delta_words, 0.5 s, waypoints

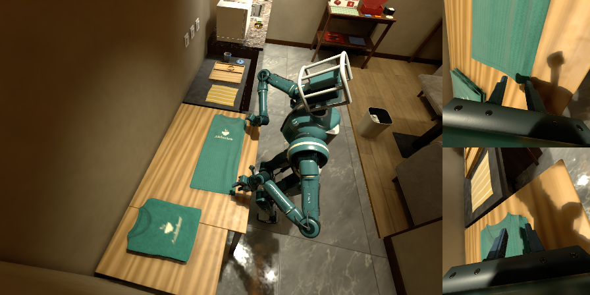R 238 1093 1091, -34 66 67, 80 58 -17, 36. L 120 1084 522, -56 82 14, 80 58 -18, 36. Base. Camera 1159, 2 80 60, 100 -3 0

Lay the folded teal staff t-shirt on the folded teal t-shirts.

R right 2 up 5 near 4 tipaway 0 open 3 L right 2 up 6 away 1 tipnear 1 B500500499
